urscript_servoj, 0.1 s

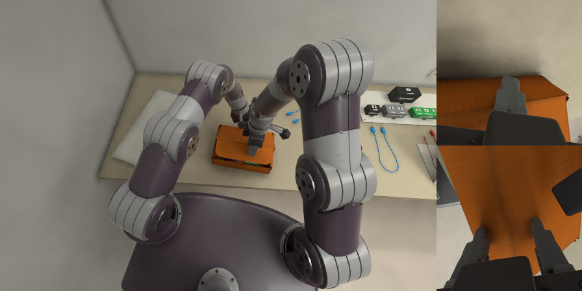R joints -25 42 -5 120 0 23 -66, 394 -33 159, 0 0 -100, 100 2 0, 55. L joints -13 64 11 71 43 36 -21, 536 -16 68, 0 -42 -91, 3 -91 42, 0. Torso joints 752. Base. Camera 6 14 830, 47 10 -88, 22 -98 0
servoj([-0.4380, 0.7390, -0.0932, 2.0954, 0.0006, 0.4009, -1.1527]) # right
rq_move(105) # right
servoj([-0.2320, 1.1119, 0.1866, 1.2393, 0.7539, 0.6352, -0.3650]) # left
rq_move(255) # left
set_torso([0.752])
set_base([0.000, 0.000, 0.0000])

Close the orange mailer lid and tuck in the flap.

servoj([-0.4411, 0.7722, -0.0629, 2.0967, -0.0870, 0.2716, -1.0660]) # right
rq_move(107) # right
servoj([-0.2321, 1.1126, 0.1864, 1.2393, 0.7527, 0.6371, -0.3638]) # left
set_base([0.000, 0.000, -0.0001])
